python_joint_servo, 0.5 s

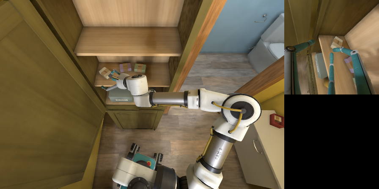R joints 133 8 -104 117 71 -30 154, 454 349 1193, 30 74 -60, 94 -34 5, 51, tips 0 -73 200, 10 5 199, -9 6 200. Torso joints 310. Base. Camera 97 19 1816, 45 16 -88, 33 -94 0
arm.servo_j([2.322, 0.145, -1.811, 2.047, 1.231, -0.519, 2.692])
arm.gripper.move(0.051)
arm.move_thumb(0.000, -0.073, 0.200)
arm.move_index(0.010, 0.005, 0.199)
arm.move_middle(-0.009, 0.006, 0.200)
torso.move(0.310)
base.move(0.000, 0.000, 0.000)

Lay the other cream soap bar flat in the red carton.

arm.servo_j([2.265, 0.090, -1.883, 1.866, 1.340, -0.432, 2.494])
arm.gripper.move(0.050)
arm.move_middle(-0.009, 0.005, 0.199)
